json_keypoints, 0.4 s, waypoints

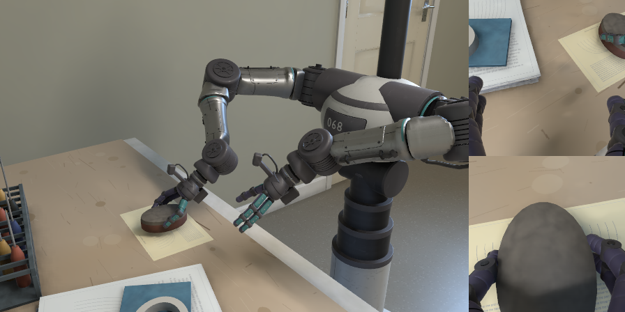R 480 -151 32, 78 -14 -62, -18 -98 0, 57, tips 0 -36 96, 8 31 97, -8 33 97. L 421 50 117, 66 -42 -62, -57 -82 -6, 83, tips 0 50 96, 8 -49 97, -8 -49 97. Camera 808 587 513, -52 -75 -40, -82 58 -1
{"right": {"points": [387.4, -133.7, 105.7, 487.2, -112.6, 31.6, 473.6, -188.9, 32.0], "thumb": [0.0, -36.4, 96.4], "index": [7.6, 31.3, 97.0], "middle": [-7.6, 33.4, 96.8]}, "left": {"points": [341.8, 100.7, 191.4, 391.5, 7.9, 114.1, 450.8, 92.2, 119.8], "thumb": [0.0, 49.7, 96.0], "index": [7.6, -49.3, 96.7], "middle": [-7.6, -48.9, 97.1]}}

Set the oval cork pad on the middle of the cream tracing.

{"right": {"points": [387.6, -134.4, 95.3, 486.1, -120.7, 21.3, 475.2, -182.0, 21.5], "thumb": [0.0, -18.9, 95.8], "index": [7.6, 18.9, 96.0], "middle": [-7.6, 19.1, 96.0]}, "left": {"points": [342.1, 101.0, 191.6, 391.6, 8.4, 114.2, 450.6, 91.7, 119.8], "thumb": [0.0, 49.4, 96.0], "middle": [-7.6, -49.2, 97.0]}}
